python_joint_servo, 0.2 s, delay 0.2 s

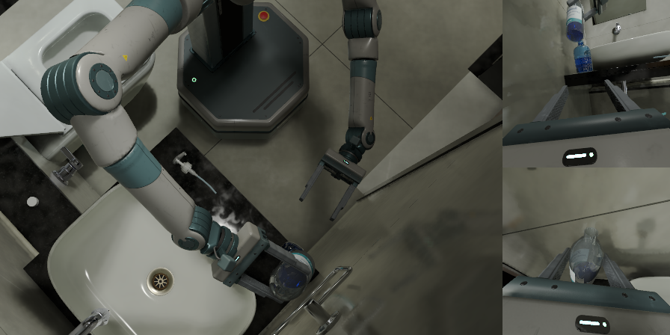R joints -22 133 -17 103 -98 -22 66, 690 -526 1137, 85 26 -46, 6 -92 -40, 77. L joints 36 -7 -57 47 -25 41 -129, 624 -311 829, 21 -96 21, -98 -21 0, 90. Torso joints 701. Camera 590 -563 2257, -12 13 -98, 70 71 1
right.servo_j([-0.378, 2.330, -0.293, 1.803, -1.712, -0.381, 1.153])
right.gripper.move(0.077)
left.servo_j([0.634, -0.130, -0.990, 0.825, -0.442, 0.711, -2.244])
left.gripper.move(0.090)
torso.move(0.701)

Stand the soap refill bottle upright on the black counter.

right.servo_j([-0.482, 2.247, -0.193, 1.777, -1.463, -0.235, 0.564])
right.gripper.move(0.067)
left.servo_j([0.634, -0.129, -0.991, 0.829, -0.443, 0.708, -2.242])
